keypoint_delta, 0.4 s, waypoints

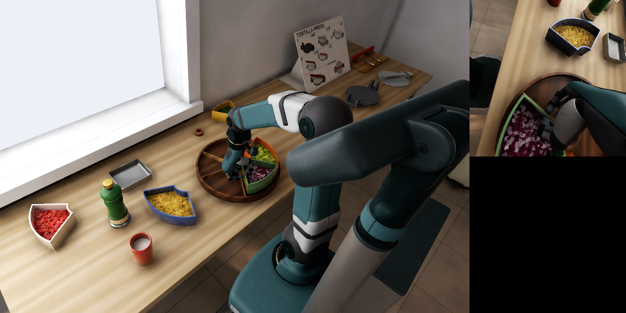R 89 784 719, 59 80 10, -79 60 -13, 1, tips 18 34 107, 20 55 108, 7 45 63. Camera 1645, 5 69 72, 100 -7 0

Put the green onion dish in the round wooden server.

R500512500497504499504498500t501506496i500496499m500500500
